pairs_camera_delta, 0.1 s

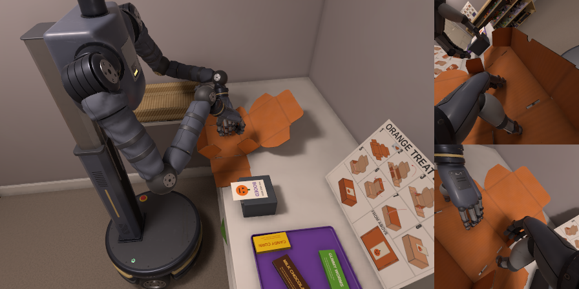R 46 -54 1085, 0 75 66, 89 -29 34, 50, tips 15 14 124, 22 79 126, 4 79 125, -13 79 122, -28 82 109. L 26 -86 1270, 8 76 64, -12 -63 77, 96, tips 15 12 123, 21 -106 124, 4 -102 126, -12 -107 121, -28 -104 102. Base. Camera 1602, -3 -74 -67

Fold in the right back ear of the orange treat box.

R: position x=-23 y=+21 z=-36 rotation rx=-0.9 ry=-3.4 rz=-2.2 grip=-1 thumb thumb_x=+0 thumb_y=-1 thumb_z=+0 index index_x=+0 index_y=+0 index_z=+0 middle middle_x=+0 middle_y=+1 middle_z=+0 ring ring_x=+0 ring_y=+0 ring_z=+0 little little_x=+0 little_y=+0 little_z=+0 | L: position x=-3 y=+8 z=+10 rotation rx=+1.0 ry=-0.4 rz=+1.1 grip=-10 thumb thumb_x=-1 thumb_y=-4 thumb_z=+1 index index_x=+0 index_y=+0 index_z=+0 middle middle_x=+1 middle_y=+4 middle_z=+1 ring ring_x=+0 ring_y=-1 ring_z=+0 little little_x=+0 little_y=-1 little_z=-1 | base forward=+0 left=+0 turn_left=+0.0
